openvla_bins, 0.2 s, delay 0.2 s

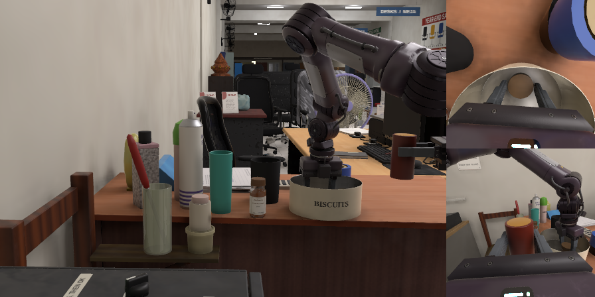R 410 3 1082, -98 0 20, 20 -16 97, 51. L 275 143 1363, -1 96 29, 100 -1 7, 58. Camera 376, 1 -99 -16

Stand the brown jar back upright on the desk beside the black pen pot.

128 128 128 128 128 128 96 128 128 128 128 128 128 154
